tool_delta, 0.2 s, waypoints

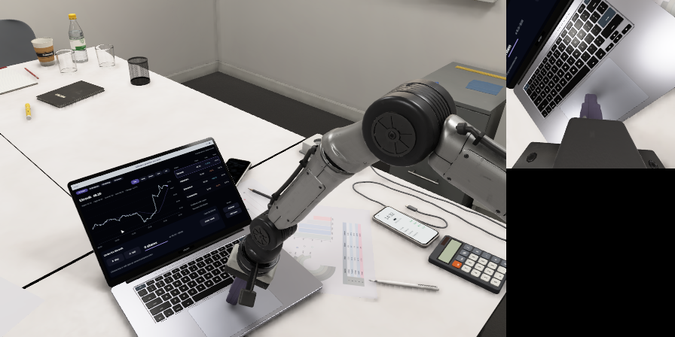R -34 664 592, -29 93 24, 92 34 -22, 0. Camera 694, 0 53 85, 100 -1 0

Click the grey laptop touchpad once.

R499502505
